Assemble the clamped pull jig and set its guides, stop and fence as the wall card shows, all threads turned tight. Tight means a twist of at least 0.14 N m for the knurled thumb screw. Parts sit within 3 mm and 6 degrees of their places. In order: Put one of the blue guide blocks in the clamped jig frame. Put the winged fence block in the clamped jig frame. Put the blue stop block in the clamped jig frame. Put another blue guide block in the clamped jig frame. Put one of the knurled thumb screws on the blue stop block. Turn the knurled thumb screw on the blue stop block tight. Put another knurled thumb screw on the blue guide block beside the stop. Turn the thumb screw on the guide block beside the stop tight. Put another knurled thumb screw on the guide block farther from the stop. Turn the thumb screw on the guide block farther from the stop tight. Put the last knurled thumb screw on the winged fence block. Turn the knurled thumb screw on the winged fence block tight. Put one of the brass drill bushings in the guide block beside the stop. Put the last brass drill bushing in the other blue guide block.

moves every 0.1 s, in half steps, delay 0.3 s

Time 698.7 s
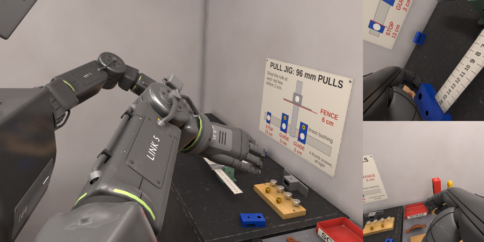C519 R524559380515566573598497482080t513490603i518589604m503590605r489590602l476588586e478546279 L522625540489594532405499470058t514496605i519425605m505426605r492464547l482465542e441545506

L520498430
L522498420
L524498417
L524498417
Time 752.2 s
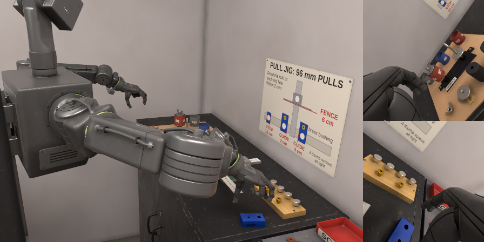C519 R552621437508600502600492505077t513494604i519581607m505586605r491533556l482533550e506556364 L452600597519594528406526477053t512494604i520428605m505428606r492466556l482467550e348559566

hold
hold
hold
hold
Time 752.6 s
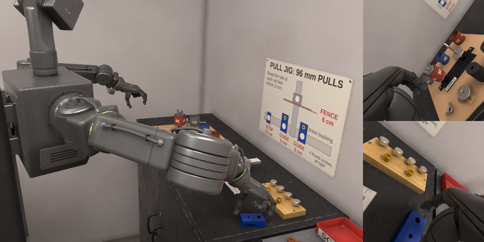C519 R554630437500600500600500505077t513494604i519581607m505586605r491533556l482533550e509558368 L452600597519594528406526477053t512494604i520428605m505428606r492466556l482467550e348559566

R500510498
R500520498
R498526498
R498526500t500502500m500498500
R498520500t500503500i500501499m500497500
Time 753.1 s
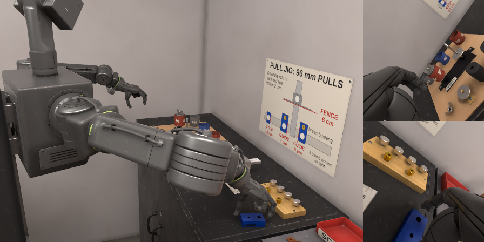C519 R554631437500600500600500505077t513494604i519581607m505586605r491533556l482533550e509558368 L452600597519594528406526477053t512494604i520428605m505428606r492466556l482467550e348559566

R500512500i500501499m500497500
R500506498i501502499
Ri501503498
Ri501503498
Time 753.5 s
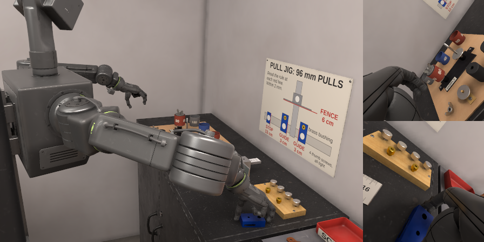C519 R554635437500600500600500505073t513496605i519580607m505583605r491533556l482533550e510559369 L452600597519594528406526477053t512494604i520428605m505428606r492466556l482467550e348559566

R498500498t500505501i500506499m500498500
Rt500511501i500503499m500495500r500501498l501500499
Rt500501500i500506498m500498500r501500500l501500500
Rt500501499i500502499m500495500
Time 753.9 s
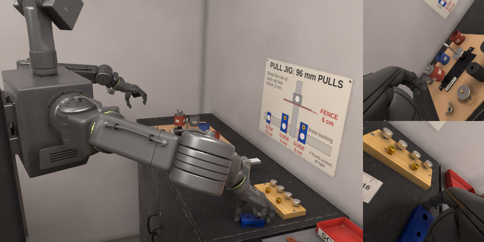C519 R554636437500600500600500505071t513497605i520579607m505582605r491533556l482533550e511559369 L452600597519594528406526477053t512494604i520428605m505428606r492466556l482467550e348559566

Rt500495499i500506498m500495500r500500501
hold
Rm500495500
Rm500495500
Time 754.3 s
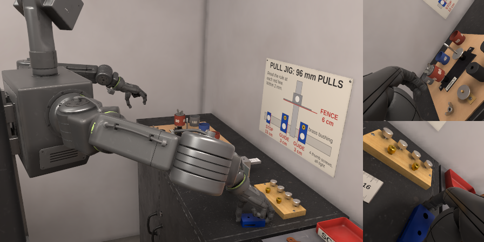C519 R554636437500600500600500505065t513501605i520581607m505577605r492533556l482533550e511559369 L452600597519594528406526477053t512494604i520428605m505428606r492466556l482467550e348559566

Rm500495500
Rt500507501i500502500m500498500
Rt500521501i500495501m500493498r500500498l500500498
Rt501534498i500488502m500487497
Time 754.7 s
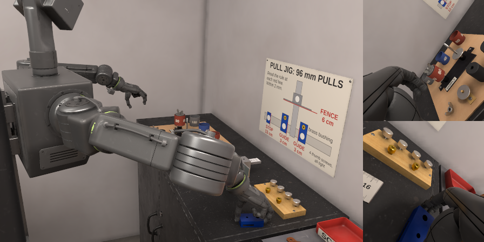C519 R554636437500600500600500505068t513497604i519583606m505573606r492534556l482533550e511559369 L452600597519594528406526477053t512494604i520428605m505428606r492466556l482467550e348559566

Rt501534496i499486502m500482496r500500497
Ri499489501m500477495l501500498
Rr500500498
Rr500500498l501500498
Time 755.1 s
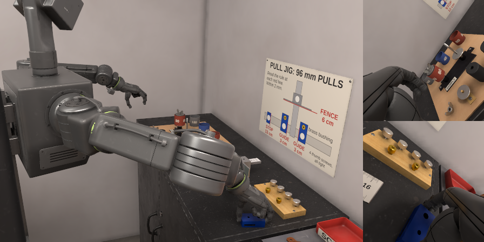C519 R554636437500600500600500505059t514504605i520577607m505575605r492534554l482533548e511559369 L452600597519594528406526477053t512494604i520428605m505428606r492466556l482467550e348559566

Rr500500498l500500498
hold
Ri500492501r500500498l500500498
R498492498
R498482500
R498468510500490500500t499530496r500501498l500501499
R494456527500476500500
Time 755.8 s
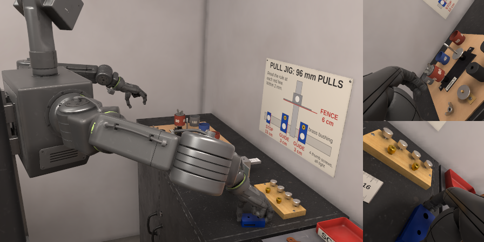C519 R554636437500600500600500505058t514504605i519576608m505574605r492533550l482533545e511559369 L452600597519594528406526477053t512494604i520428605m505428606r492466556l482467550e348559566

R491450546500464500500
R487450563500456500500
R485460563500460500500
R488474552500472500500
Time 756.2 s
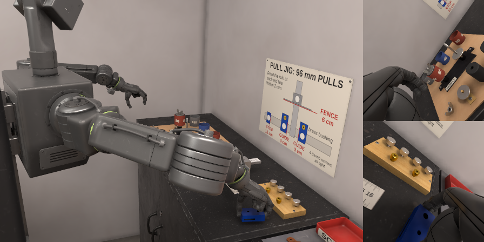C519 R553631440500600500599500512058t513504605i520576608m505574605r492534548l482534543e510559369 L452600597519594528406526477053t512494604i520428605m505428606r492466556l482467550e348559566

R491486532500484500500r499501499l500501499
hold
hold
hold
